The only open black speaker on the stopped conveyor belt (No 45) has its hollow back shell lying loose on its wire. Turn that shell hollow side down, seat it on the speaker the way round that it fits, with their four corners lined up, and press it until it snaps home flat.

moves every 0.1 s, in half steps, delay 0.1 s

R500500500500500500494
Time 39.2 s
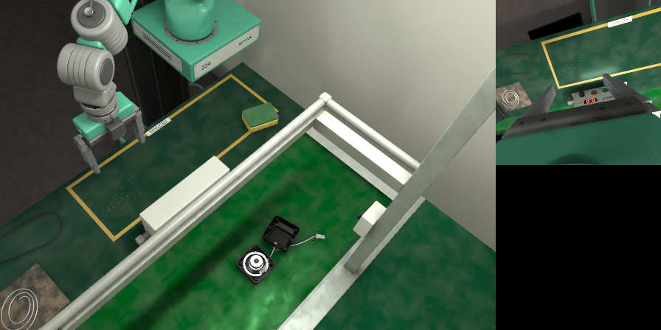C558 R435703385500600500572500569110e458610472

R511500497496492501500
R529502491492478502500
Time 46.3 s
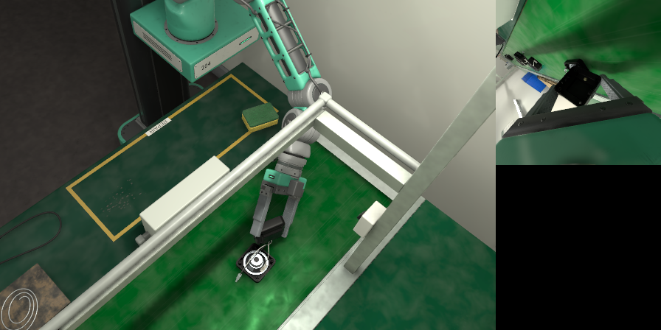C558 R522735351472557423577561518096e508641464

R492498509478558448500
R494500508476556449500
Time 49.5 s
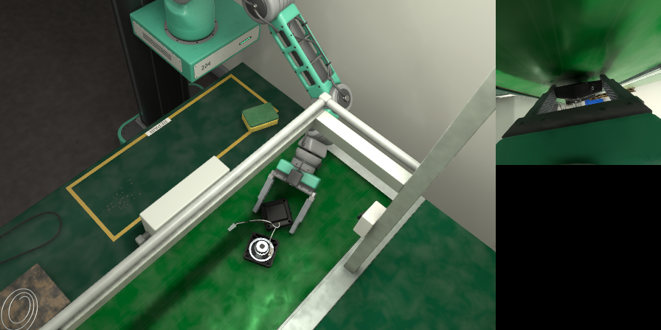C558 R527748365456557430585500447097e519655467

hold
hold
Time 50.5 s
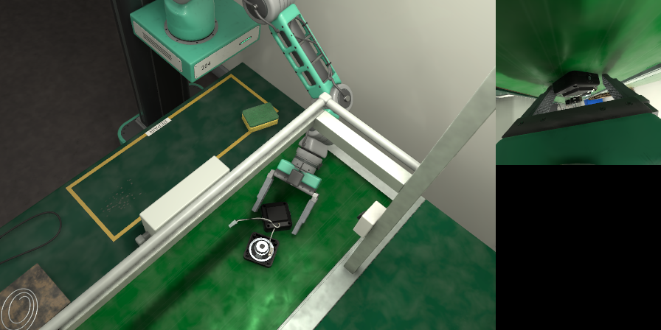C558 R528748365457557430585500447109e519656467

R496502501
hold
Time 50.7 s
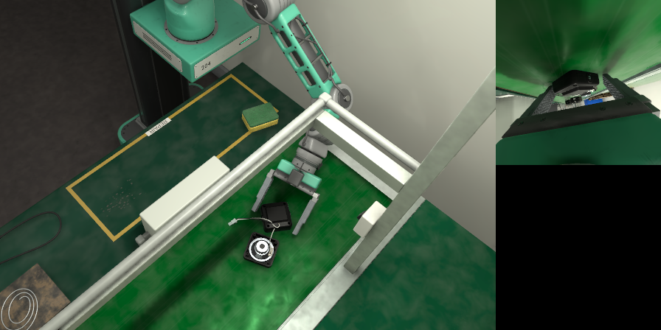C558 R528748365457557430585500447109e519656467

hold
hold
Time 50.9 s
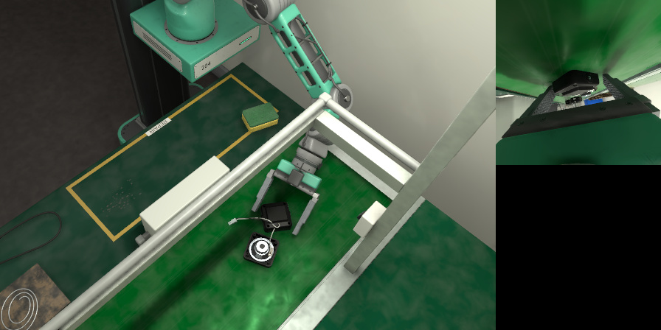C558 R528748365457557430585500447109e519656467

hold
R496498501500502500497
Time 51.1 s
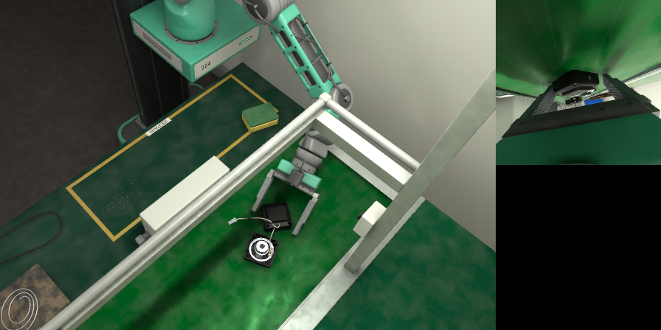C558 R528748365457557430585500447109e519656467

R500484506
R505466511502498499500
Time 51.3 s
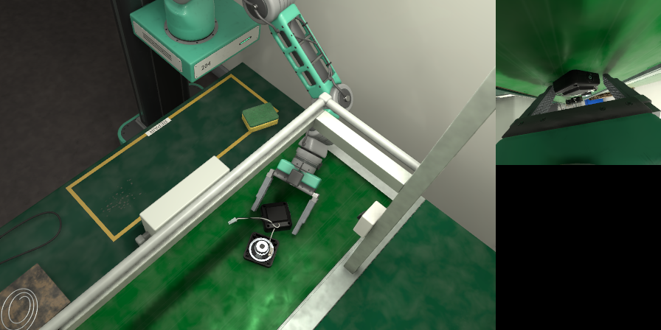C558 R527747366456557431585500447109e519655468

R509452516511486495500
R506454519522474489497
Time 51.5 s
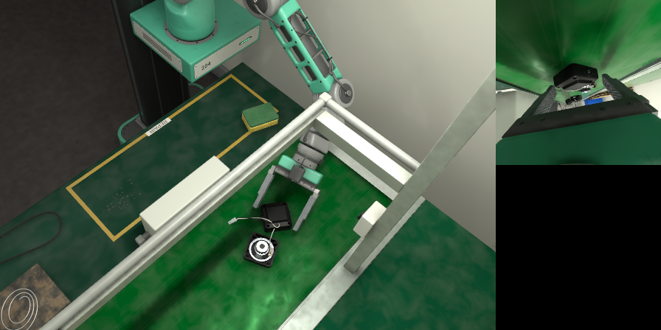C558 R529743367460560430587501450106e517648469

R501470516533460486500
R498492515542452485497
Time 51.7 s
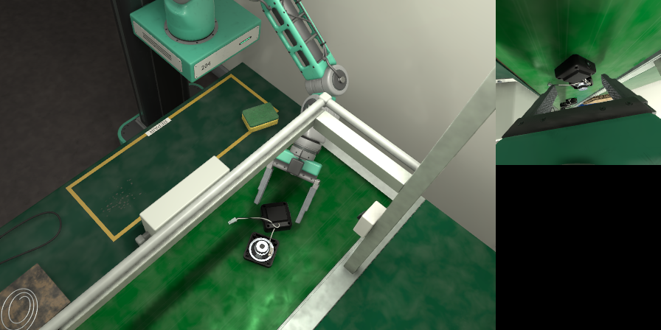C558 R529739369472568433593501462103e509637472

R498502515542452487500
R500502513541454490497
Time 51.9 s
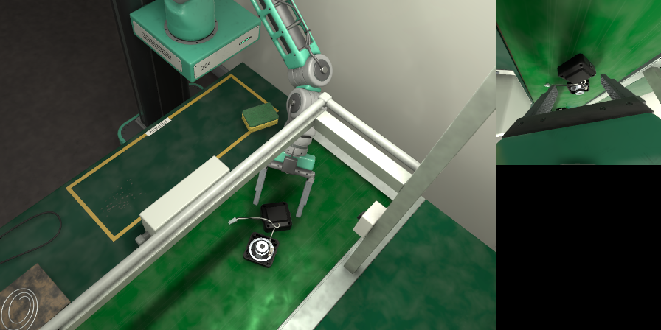C558 R529739371486579440598501479100e501629472

R501500510536460493500
R500500508532464497500
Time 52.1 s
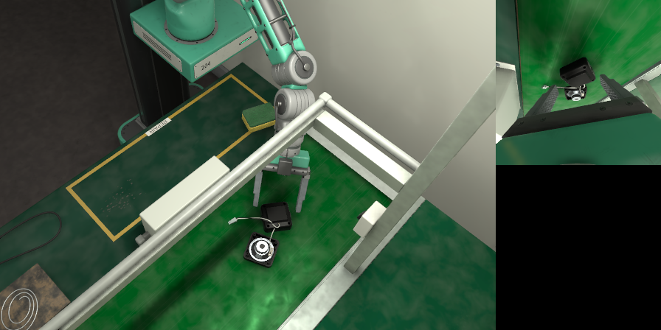C558 R529739372496586449600500494097e495626471

R499502511527470500500
R500500506521476500500
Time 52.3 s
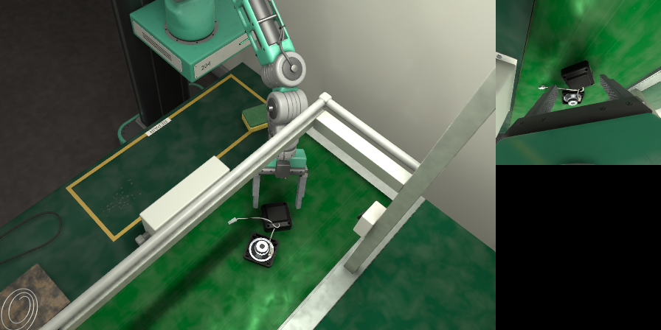C558 R529739373502591458600501505097e493625470

R499502504517482501500
R501502502513488500500
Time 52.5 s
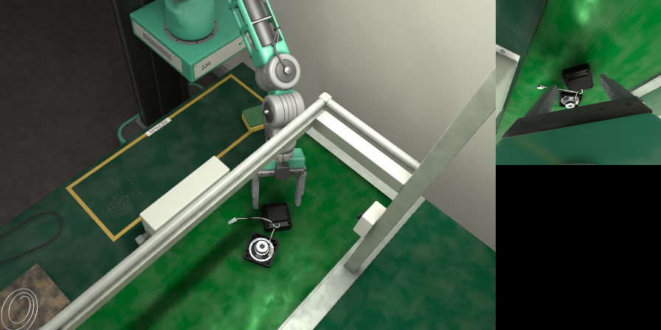C558 R529739373504593463599500512097e491625468

R501502502506494500500
hold
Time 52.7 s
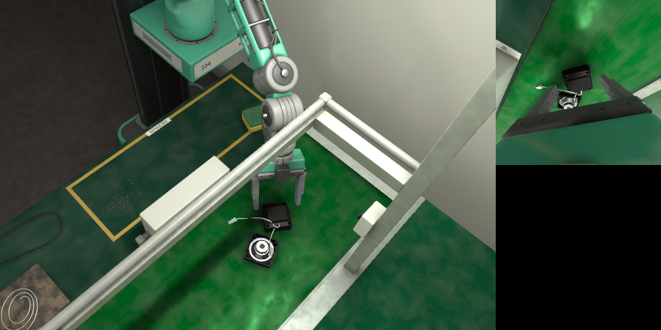C558 R529740374505594466599500515097e491626467

hold
R500520500
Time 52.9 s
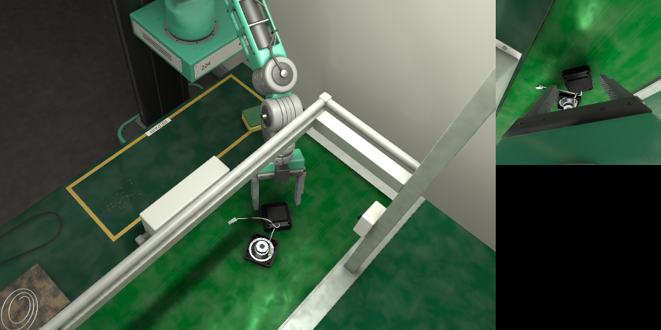C558 R529740374505594466599500515097e491626467

R499538498
R501546489
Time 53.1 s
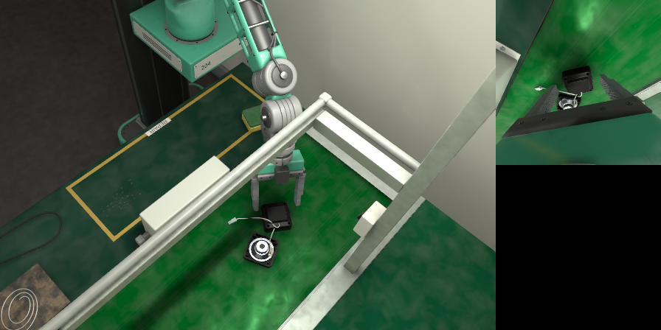C558 R529744374505594466599500515097e492627466

R502538480
R503524476
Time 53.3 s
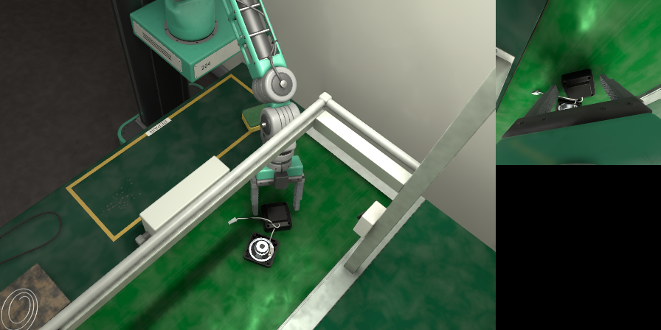C558 R529748372505594466599500515097e493630463

R504510478
R504500484
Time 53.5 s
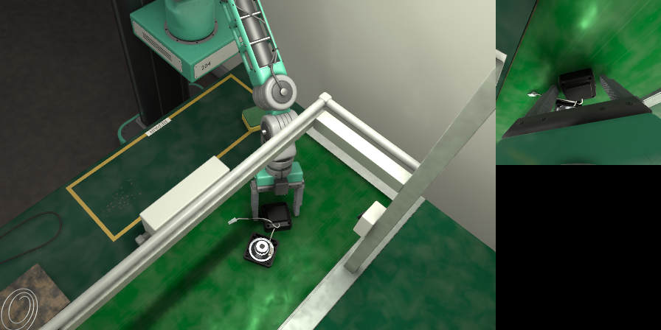C558 R529749369505594466599500515097e493632462

hold
hold
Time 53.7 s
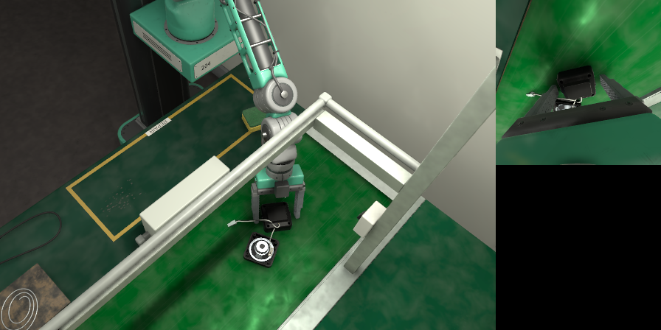C558 R530749368505594466599500515097e493633461

hold
hold
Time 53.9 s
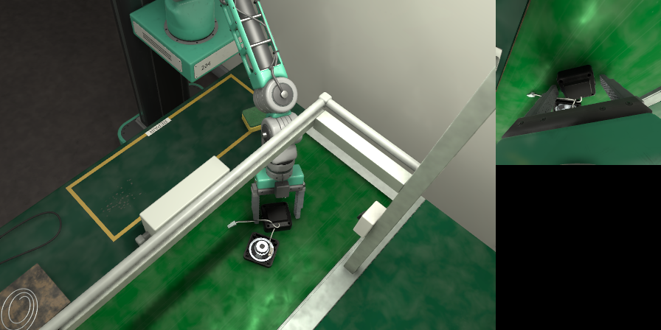C558 R530749368505594466599500515097e493633461

R500500500500500500496
hold
hold
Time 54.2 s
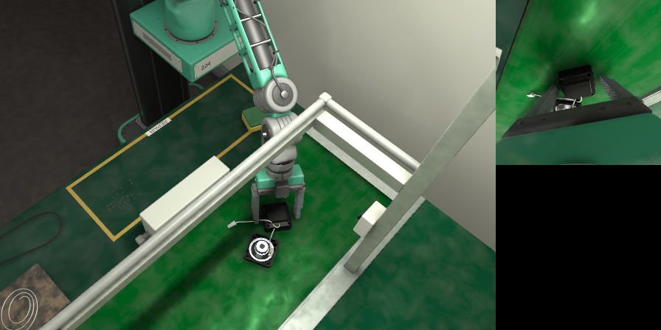C558 R530749368505594466599500515097e493633461

hold
R498500501500500500496
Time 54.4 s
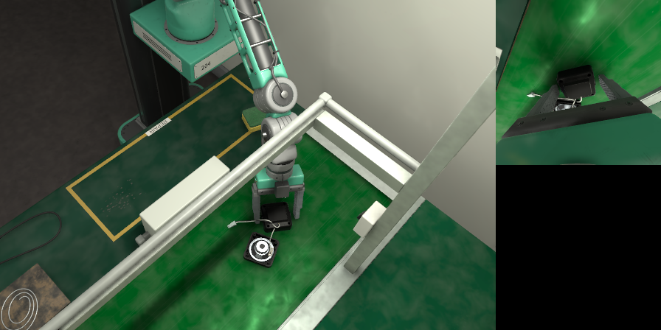C558 R530749368505594466599500515093e493633461

hold
R500500500500500500496
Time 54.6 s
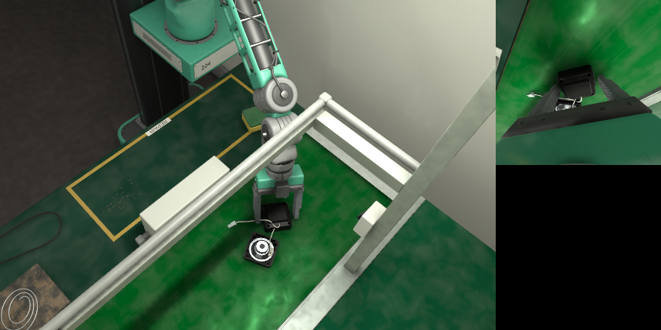C558 R529749368505594466599500515089e493633461

hold
R500500500500500500496
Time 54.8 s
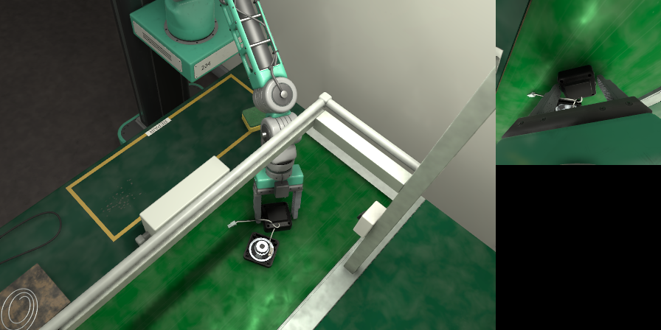C558 R530749368505594466599500515085e493633461

hold
R500500500500500500496
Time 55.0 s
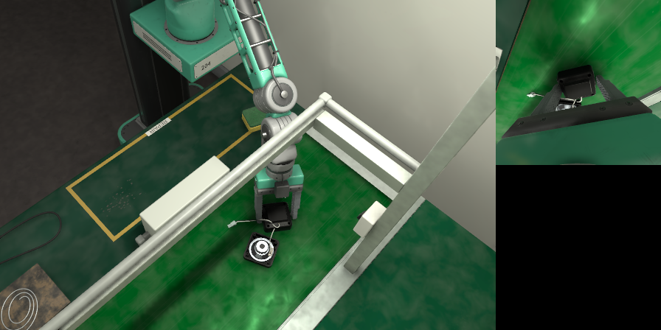C558 R529749368505594466599500515081e493633461

hold
R500500500500500500496
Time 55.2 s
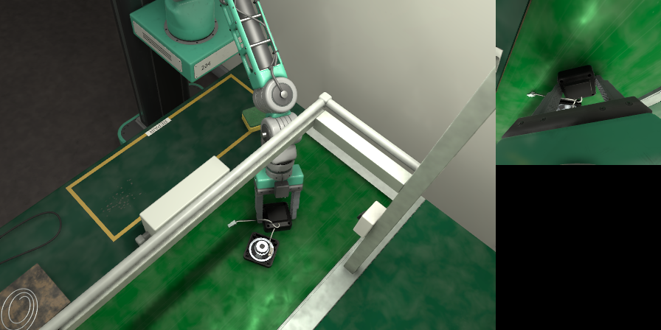C558 R530749368505594466599500515077e493633461

hold
R500500500500500500496
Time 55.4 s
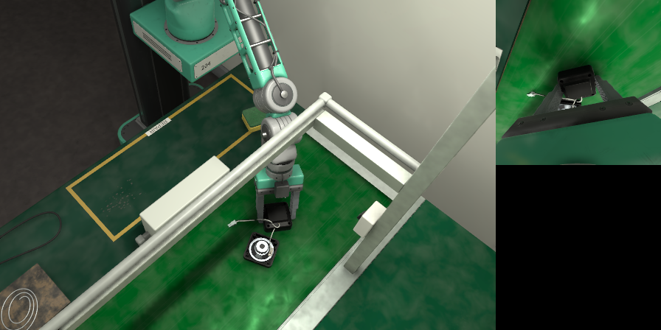C558 R530749368505594466599500515073e493633461

hold
R500500500500500500496
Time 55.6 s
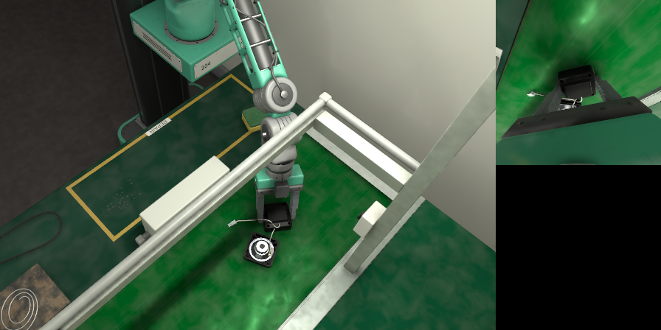C558 R530749368505594466599500515073e493633461

R500500500500500500505
hold
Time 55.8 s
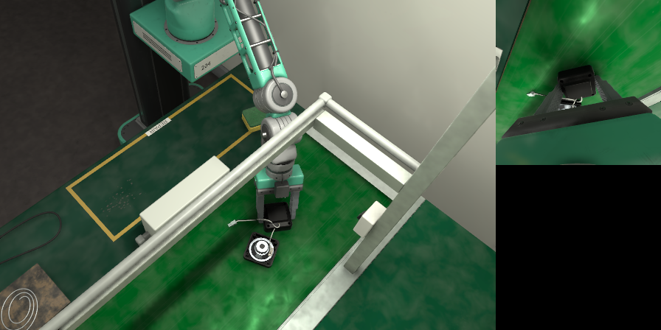C558 R530749368505594466599500515072e493633461

hold
R499480498
R498462494
R491450478500498500500
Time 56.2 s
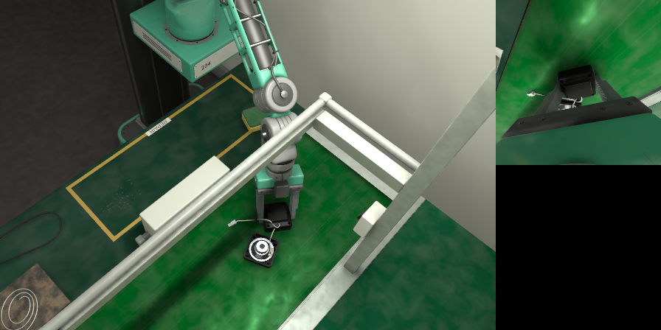C558 R529747368505594466599500515072e493631462

R481456464500494500500
R470470450500476500500
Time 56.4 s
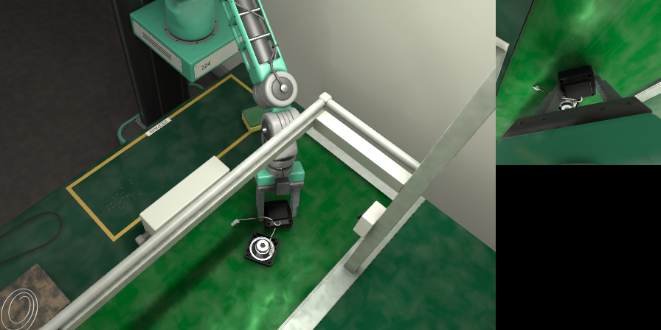C558 R528742365505594466599500516072e491630461

R464486450500456500500
R464496450500442500500
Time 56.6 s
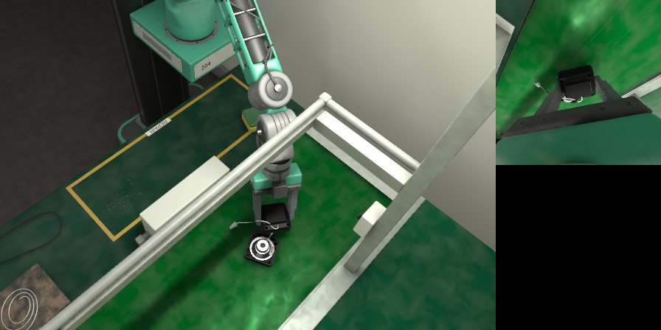C558 R525739360509594467596500526072e488631458

R466500456500438500500
R476500468500436500500
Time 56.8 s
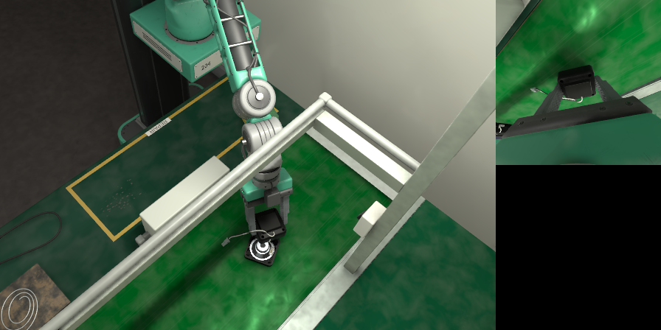C558 R521739355515594470588501547072e484634454

R486500481499438498500
R497498489499440498500
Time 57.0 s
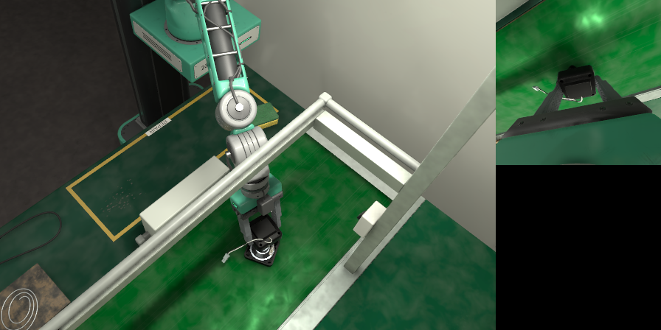C558 R519739352522594474576501565072e481637451

R502498491500444500500
R505498494500452500500
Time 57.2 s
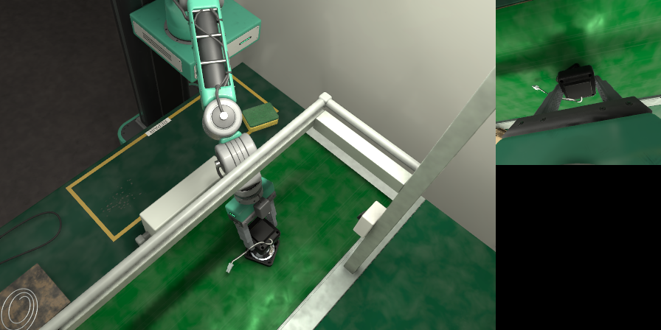C558 R519739351527594479560500580072e479640447

R505498496500462500500
R505498496499472498500
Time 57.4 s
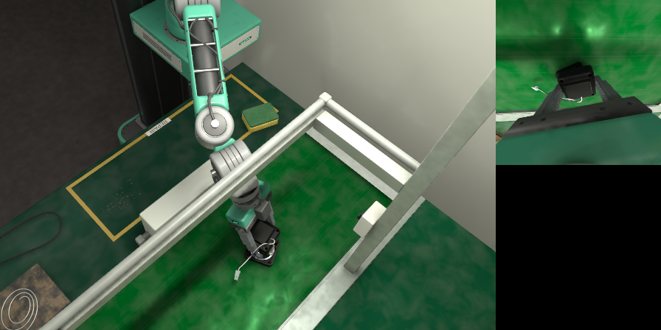C558 R519738351530594484546500589072e478643445

R503498497499482498500
R502500499500490500500
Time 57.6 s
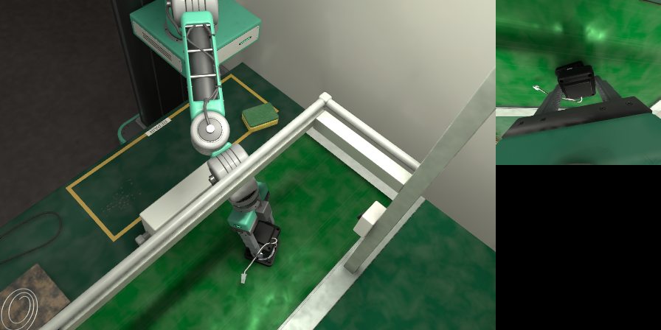C558 R520738351532594487538500593072e477645443

R502498499
hold
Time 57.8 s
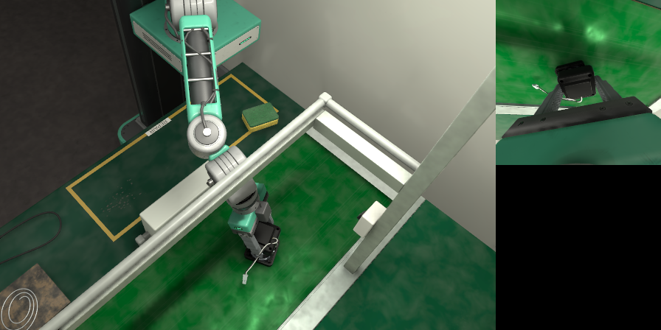C558 R520738351532594488535501594072e477646443

hold
hold
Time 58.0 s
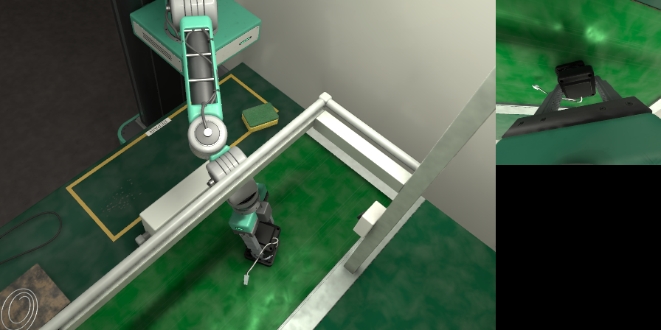C558 R520738350532594488535500594072e477646443

hold
R501506489502500499490
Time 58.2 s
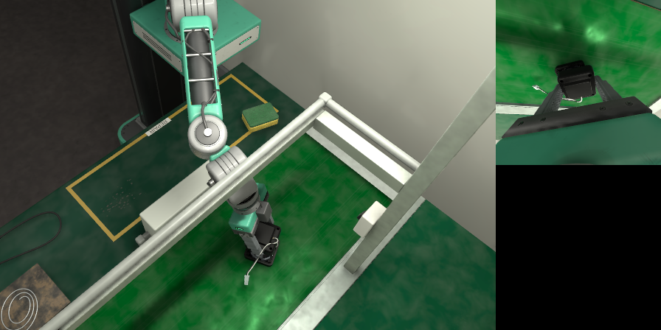C558 R520738350532594488535501594072e477646443

R502514480502498499500
R502524480
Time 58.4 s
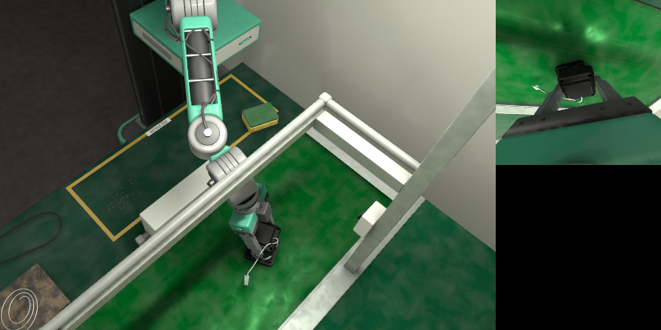C558 R520739349532594488535500594072e477650441

R500524487499498498500
R500520494
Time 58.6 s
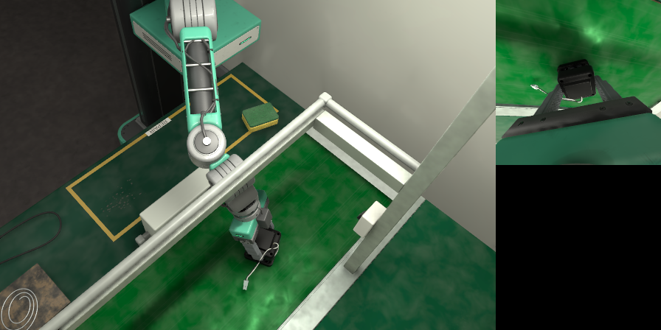C558 R520742347532594489534499594072e477653439

R499514496
R500508500
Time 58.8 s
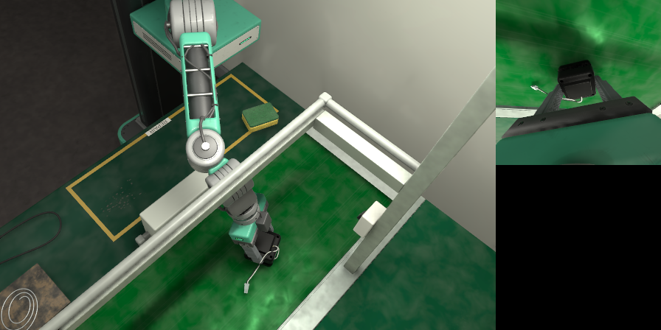C558 R520744347533594489533499594072e477655439

R500502500
hold
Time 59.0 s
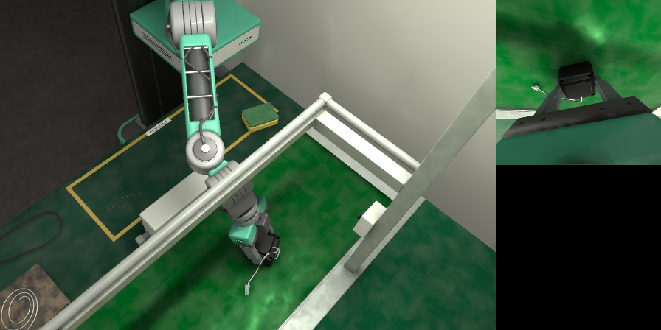C558 R520744347533594489534499594072e477655439

hold
R500502500
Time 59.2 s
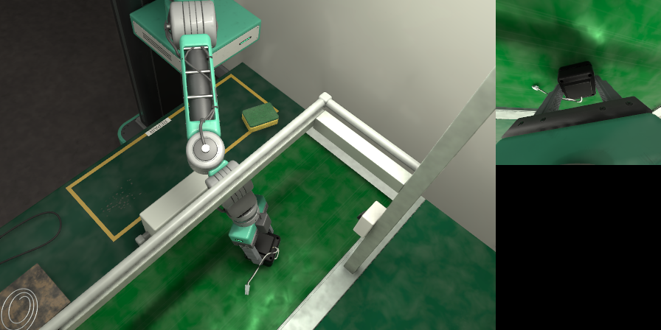C558 R520744347533594489534499594072e477655439

hold
R501504502501500502500
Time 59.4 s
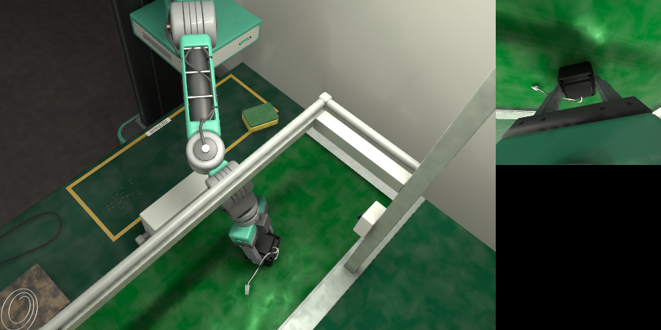C558 R520744347533594489534499594072e477655439

R501506502
R501508502
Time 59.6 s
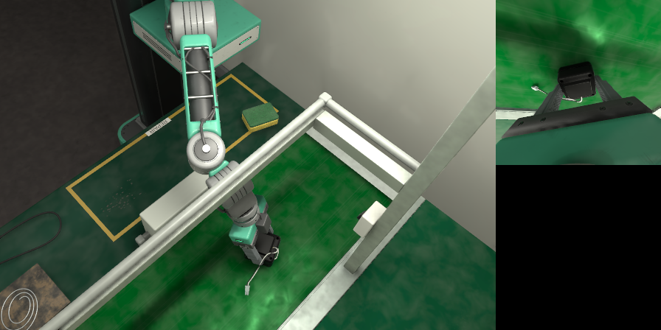C558 R520745347532594489534500594072e477655439

R499510502
R499512502
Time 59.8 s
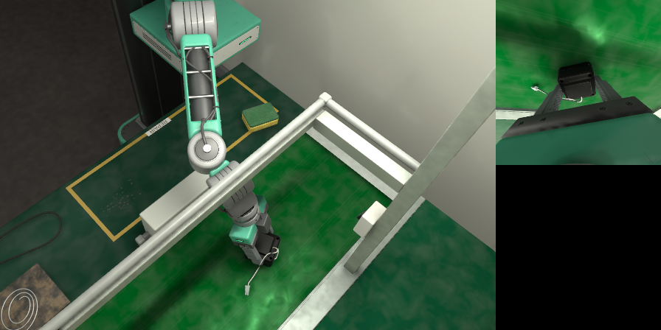C558 R520745347532594488534500594072e477655439

R499516502
R499520504
R499522504
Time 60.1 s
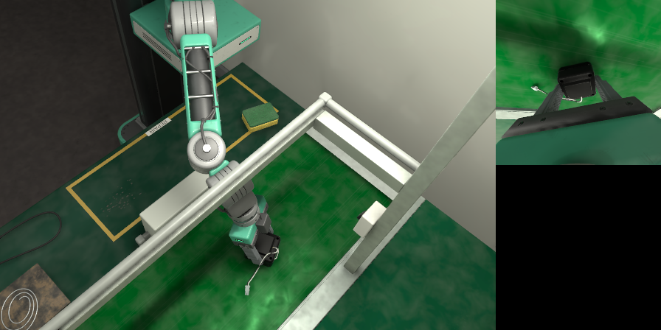C558 R520745347533594488533500594072e477655439

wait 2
R499526504
R500530506
R498532507
R498536509
